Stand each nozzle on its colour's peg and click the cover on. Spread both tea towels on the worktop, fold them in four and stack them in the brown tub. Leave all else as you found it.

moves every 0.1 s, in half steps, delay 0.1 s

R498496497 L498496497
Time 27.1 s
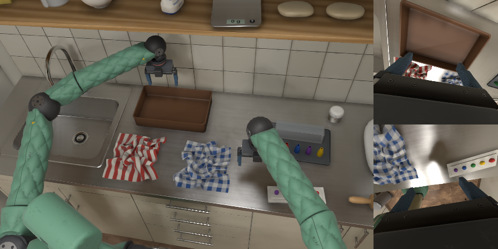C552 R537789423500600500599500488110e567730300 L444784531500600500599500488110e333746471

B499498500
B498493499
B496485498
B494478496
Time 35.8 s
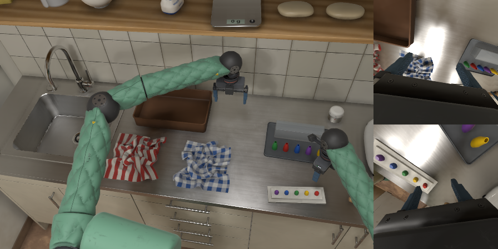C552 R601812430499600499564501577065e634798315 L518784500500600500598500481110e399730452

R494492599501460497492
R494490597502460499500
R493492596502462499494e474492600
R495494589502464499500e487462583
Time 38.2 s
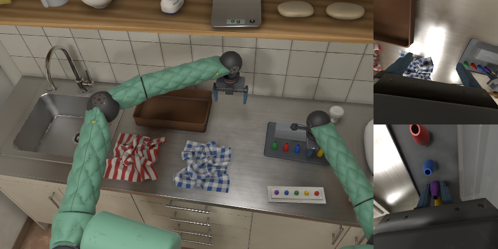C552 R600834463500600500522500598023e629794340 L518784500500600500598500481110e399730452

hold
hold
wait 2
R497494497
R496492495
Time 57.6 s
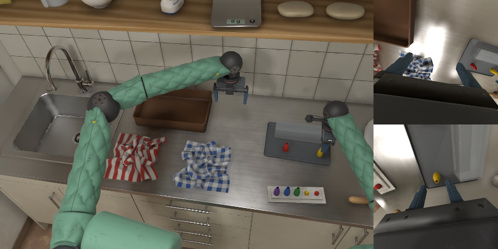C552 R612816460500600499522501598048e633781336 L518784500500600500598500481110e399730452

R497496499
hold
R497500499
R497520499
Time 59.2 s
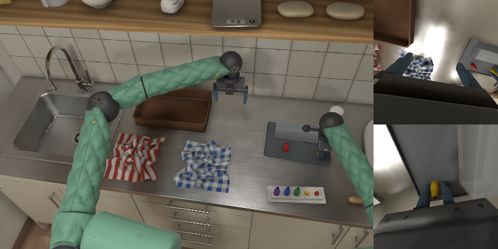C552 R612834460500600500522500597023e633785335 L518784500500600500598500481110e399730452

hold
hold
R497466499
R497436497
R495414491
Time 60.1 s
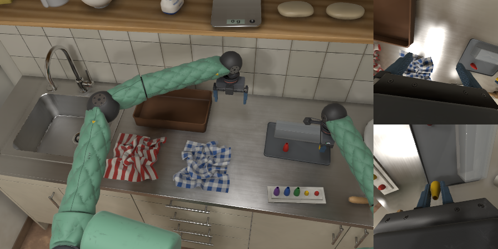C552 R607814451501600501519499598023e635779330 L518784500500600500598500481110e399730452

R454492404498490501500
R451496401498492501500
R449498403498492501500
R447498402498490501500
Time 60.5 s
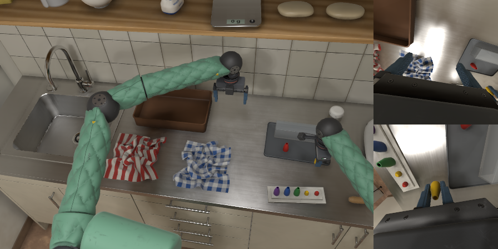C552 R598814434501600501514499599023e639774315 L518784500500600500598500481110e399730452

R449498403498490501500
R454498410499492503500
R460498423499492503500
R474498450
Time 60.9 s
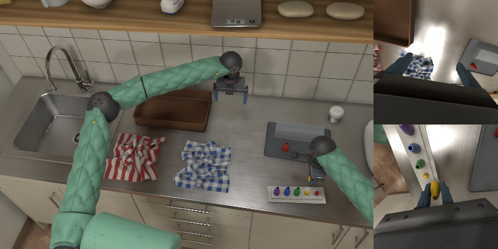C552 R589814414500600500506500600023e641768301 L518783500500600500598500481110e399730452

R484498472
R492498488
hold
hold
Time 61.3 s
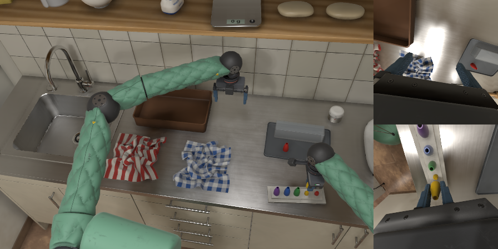C552 R588815412500600500506500600023e641767298 L518784500500600500598500481110e399730452

hold
R497524499
R499550498
R499558498
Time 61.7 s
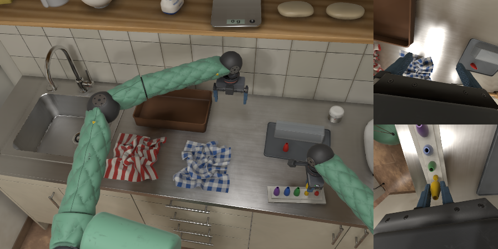C552 R588820412500600500506501600023e641768298 L518784500500600500598500481110e399730452

R499548498
R497540499
R497530499501498497514
R497514499
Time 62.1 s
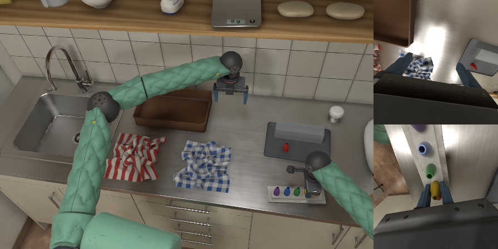C552 R588830412501600500506500600023e641770298 L518784500500600500598500481110e399730452

R497504497500500500500
hold
hold
hold
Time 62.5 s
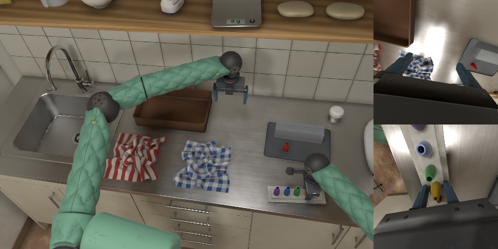C552 R588830412500600500506500600037e641770297 L518784500500600500598500481110e399730452

R497466499500500500503
R496436501500500500507
R495418510e500496525
R492424526500502500500e499506545
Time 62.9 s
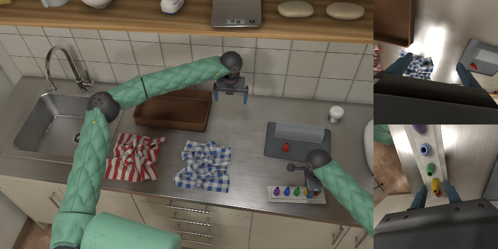C552 R588820413500600500506500600044e641768299 L518784500500600500598500481110e399730452

R486450556500504500500
R480478583500508500500
R476498602500508500500
R477502605502510499503
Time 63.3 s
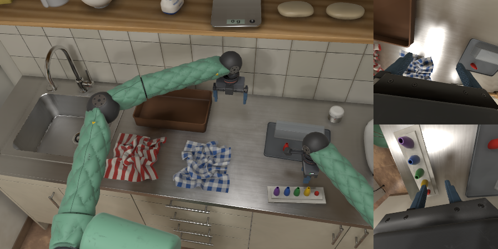C552 R585814428500600499510501599044e639775316 L518784500500600500598500481110e399730452

R476502606502510499500
R477502603501510497504
R476502602501508497500e461530613
R475500604502508499500
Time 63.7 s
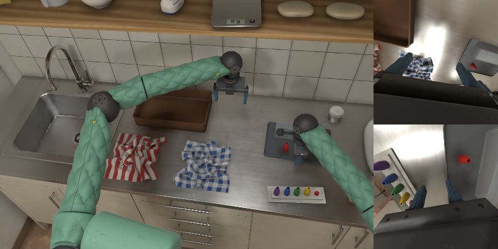C552 R580815450500600500517500599048e632783338 L518784500500600500598500481110e399730452

R478500595502508499500
R481502579502508499500
R488502551
R493498528
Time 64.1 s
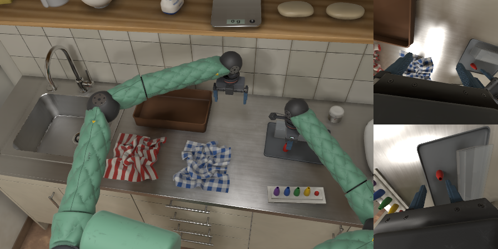C552 R577816467500600500522500598048e626786353 L518784500500600500598500481110e399730452

R497496510
hold
hold
R497496499
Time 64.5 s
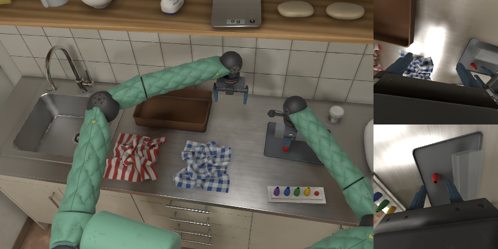C552 R576816468500600500522500598048e625786354 L518783500500600500598500481110e399729452

R497500499
R497520499
R499542498
R499556498
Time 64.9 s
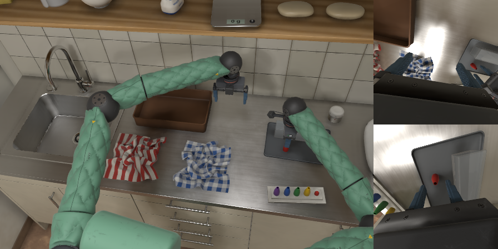C552 R576821469500600500522500598048e625787353 L518784500500600500598500481110e399730452

R499560498500502500489
R497550499
R497540497
R497522497
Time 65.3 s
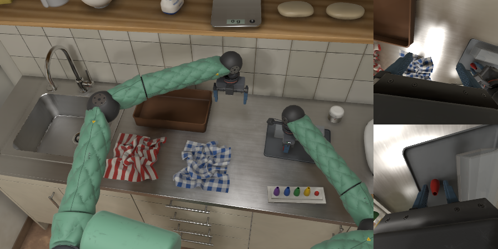C552 R577833469500600500523500597037e625792352 L518784500500600500598500481110e399730452

hold
hold
R497496499500500500482
hold
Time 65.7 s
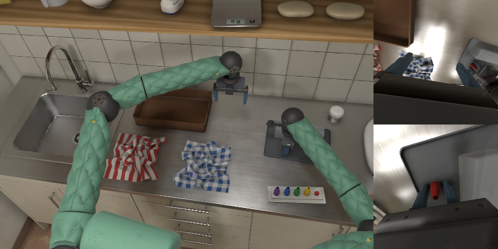C552 R577833469500600500523500597024e625792352 L518784500500600500598500481110e399729452

hold
hold
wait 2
R497464499e497488516
R499432496
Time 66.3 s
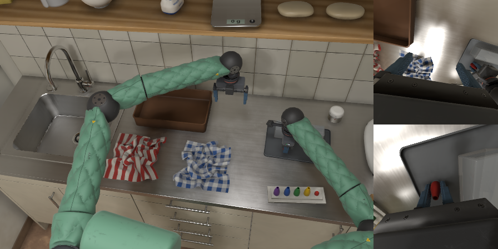C552 R577832469500600500523500597023e625791352 L518784500500600500598500481110e399730452

R500406489
R503410473500498500500
R516432443499494498500
R528466416499492498500
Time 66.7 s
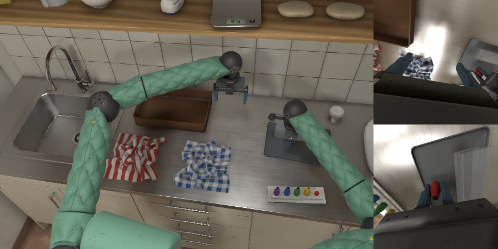C552 R578815463501600500521499598023e628784349 L518784500500600500598500481110e399730452

R536488396500492500500
R538494389498490501500
R539496387498490501500
R537498388498490501500
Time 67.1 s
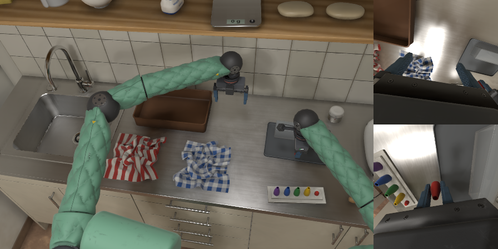C552 R585814444501600500515499599023e636779327 L518784499500600500598500481110e399730452

R538498389500492500500
R540496389500492500500
R537494398498492501500
R529496414498492501500
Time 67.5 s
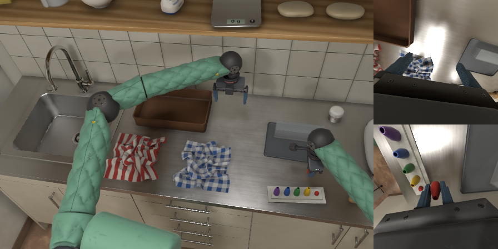C552 R594814422501600501509499600023e641770302 L518784500500600500598500481110e399730452

R518498441
R508498470500498500500
R502498489
hold
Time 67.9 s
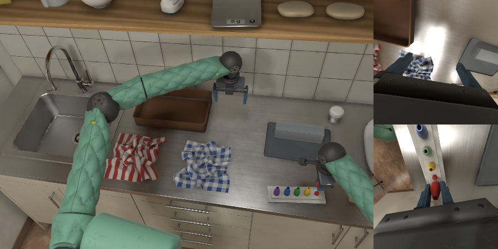C552 R598814412501600500506500600023e641765293 L518784500500600500598500481110e399730452

hold
hold
R497494497
hold
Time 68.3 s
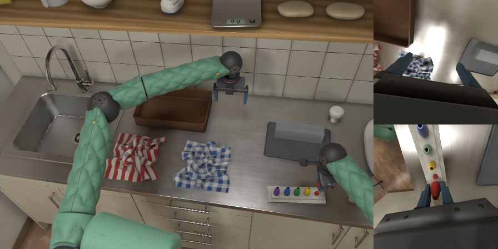C552 R598814412501600500506500600023e641764293 L518784500500600500598500481110e399730452

hold
R497496499
hold
hold
R497524497
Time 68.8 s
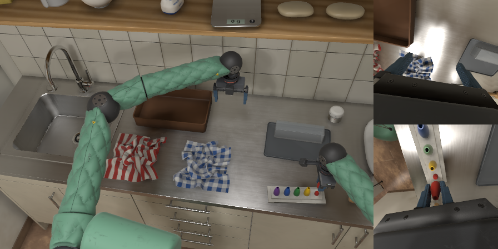C552 R598814412501600500506500600023e641764293 L518784500500600500598500481110e399730452

R496552499
R496562499
R498550501
R497540499
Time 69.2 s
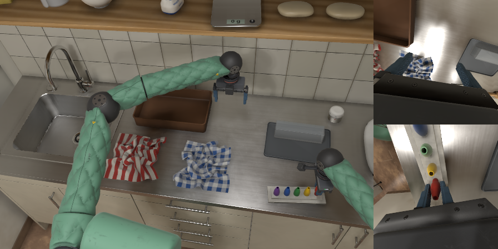C552 R598825412501600500506500600023e641766293 L518784500500600500598500481110e399730452

R497530497500500500514
R497516499
R497504499
hold
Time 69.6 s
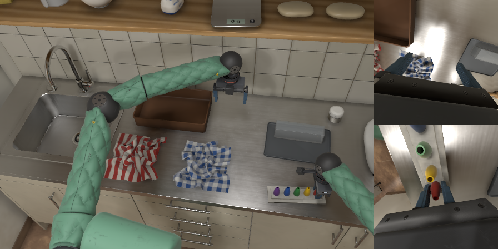C552 R597830412500600500506500600037e641767293 L518784500500600500598500481110e399730452

hold
hold
R497466499500498500503
R497436499500500500506e501490515
R497412503e501488516
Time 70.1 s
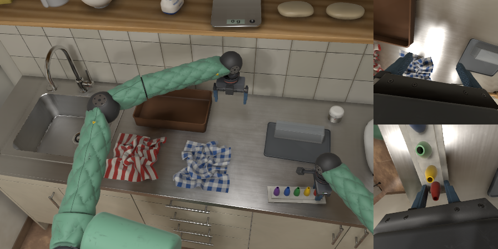C552 R597826412500600500506500600043e641766293 L518784500500600500598500481110e399730452

R496410512500500500506e501502527
R496430537500502500500
R495458565500504500506
R493482589500506500500
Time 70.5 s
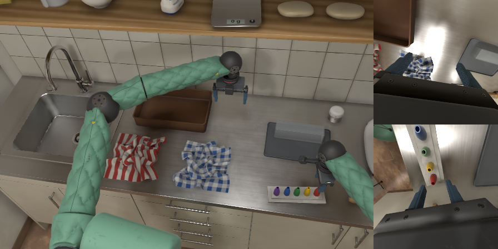C552 R597811417500600500507500600056e641767301 L517783500500600500598500481110e399730452

R491494603500506500506
R491498607500508500500
R490498605501508497506
R491496603501506497500
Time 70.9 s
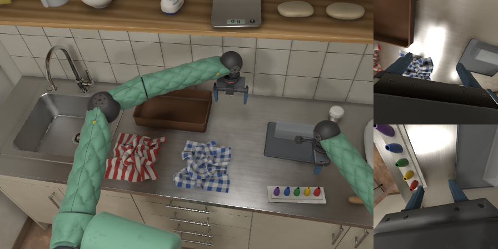C552 R596811441500600499513501599067e637777323 L518784500500600500598500481110e399730452

R491496607502506499506
R493498606502508499500
R492498604502508499506e458520610
R492498604502506499500e455512609
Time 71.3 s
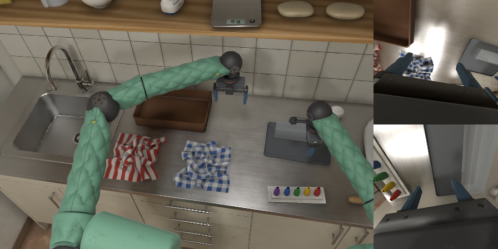C552 R594811463500600500517500598079e630782344 L518784500500600500598500481110e399730452

R493498602501506497504
R494498591501506497500
R494498579502506499500
R496496554502504499500
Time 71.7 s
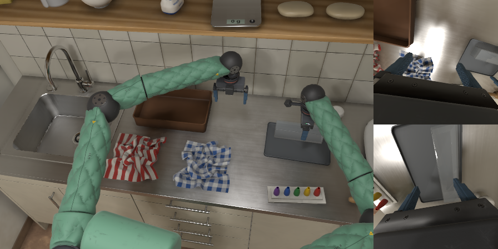C552 R593811483500600499521501598083e622782362 L518784500500600500598500481110e399730452

R497496529
hold
R498498501
hold
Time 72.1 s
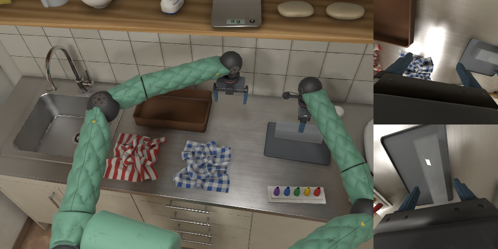C552 R593811486500600500522500598083e620782365 L518784500500600500598500481110e399730452

hold
hold
hold
hold
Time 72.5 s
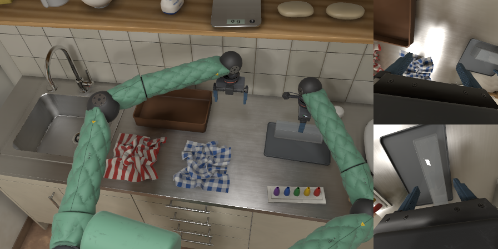C552 R593811487500600500522500598083e620782365 L518784500500600500598500481110e399730452

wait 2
R499518496500502500500
R499540496500502500496
R499552496
R499550496500502500488
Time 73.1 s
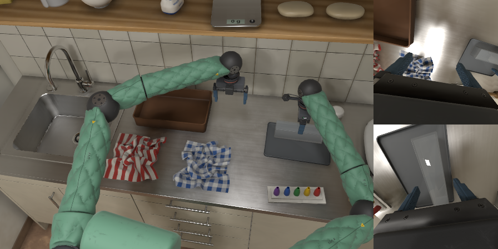C552 R593817486500600500523500597083e620785364 L518784500500600500598500481110e399730452

R499548496
R497544497
R497526499
hold
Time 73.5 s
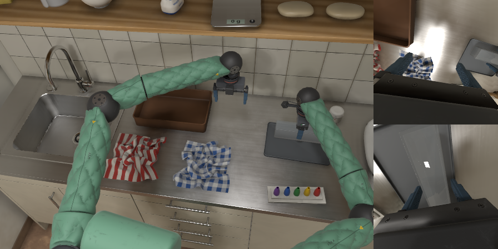C552 R593827486500600500524500597071e620789363 L518784500500600500598500481110e399730452

hold
R497494499502500499468
hold
hold
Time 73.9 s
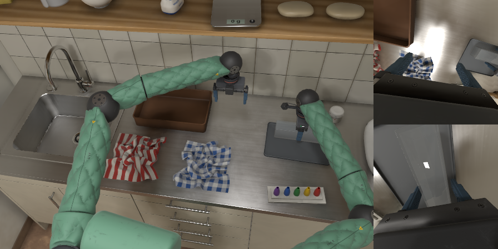C552 R593827486500600500524500597055e620789363 L518784500500600500598500481110e399730452

hold
hold
hold
R494468487e497490510
R491438474500498500500e505476502
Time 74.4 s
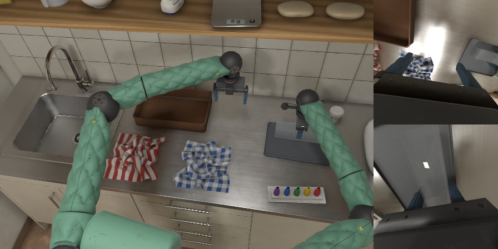C552 R593824485500600501524499597053e620788362 L518784500500600500598500481110e399730452

R485422452
R481430433498496501500
R473446412498492501500
R471468400498490501500
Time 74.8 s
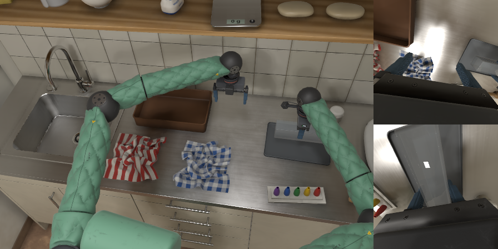C552 R590813473500600500520500598053e626783354 L518783500500600500598500481110e399729452

R469482388500488500500
R469484388499488503500
R468484384499488503500
R467486388498488501500e524484430
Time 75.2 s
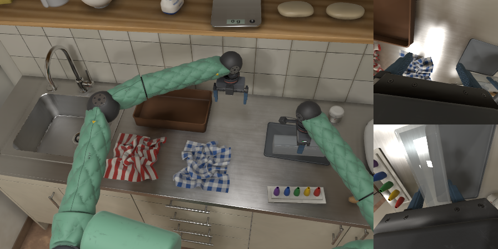C552 R584810451500600501512499599053e633781337 L518784500500600500598500481110e399730452

R471486398498488501500e521482433
R474488414498490501500e515486446
R481492441498494501500e509494465
R489496468e504500486
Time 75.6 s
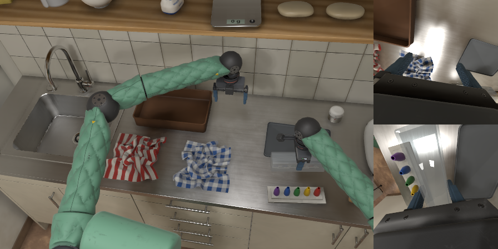C552 R579808432500600500505500600053e637777323 L518783500500600500598500481110e399730452

R495496487
hold
hold
hold
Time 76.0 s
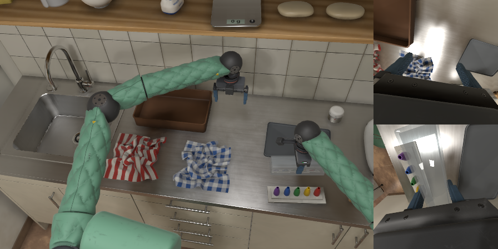C552 R579808432500600500505500600053e638776322 L518784500500600500598500481110e399730452

R496494465
R493496432
R494498409502502499500
R492504412
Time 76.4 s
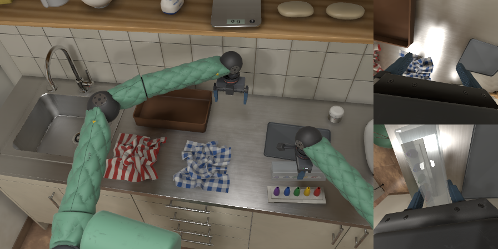C552 R579808418500600501506499600053e640773312 L518784499500600500598500481110e399730452

R495522438500502500500
R496546472
R498560494
R497562499
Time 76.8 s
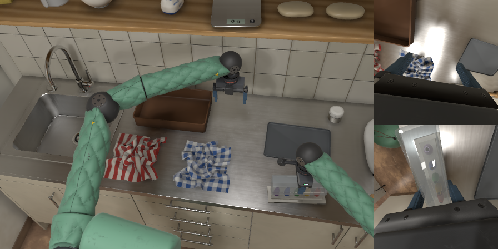C552 R578819413500600500507500600053e640771303 L518784500500600500598500481110e399730452

R497544499
R497524497
R499512496
R497512497
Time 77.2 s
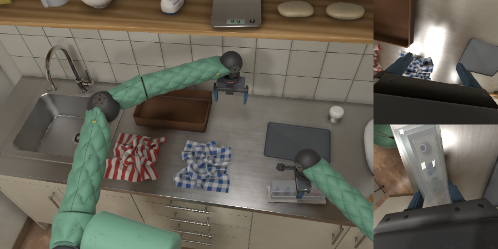C552 R579825413500600501507499600053e640772302 L518783500500600500598500481110e399730452

R497512499500500500500
R497512499
R497514499
R497518499
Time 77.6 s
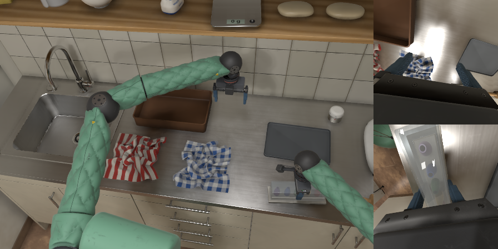C552 R578825413500600500507500600053e640772302 L518783499500600500598500481110e399730452

hold
R497518499
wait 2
R497506499
R497498499500500500523
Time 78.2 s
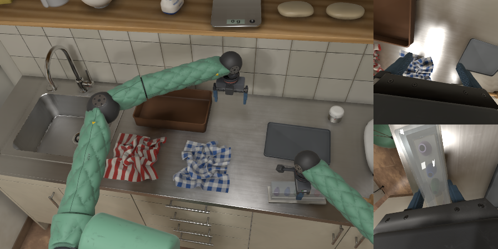C552 R579825413500600500507500600053e640773303 L518784500500600500598500481110e400730452

R497496499
hold
hold
hold
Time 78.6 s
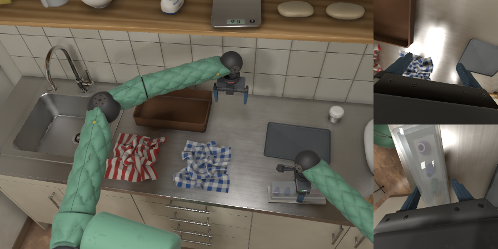C552 R579826413500600500507500600076e640773303 L518784500500600500598500481110e399730452

hold
hold
hold
hold
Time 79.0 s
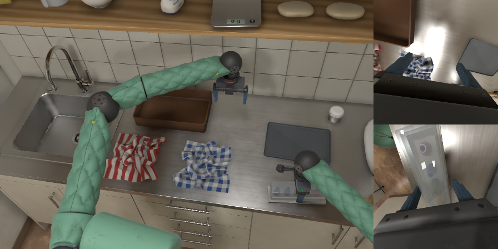C552 R578825413500600500507500600076e640773302 L518784500500600500598500481110e399730452

hold
R497466499
R495434498
R487424500500506500500 L495500493500498500500
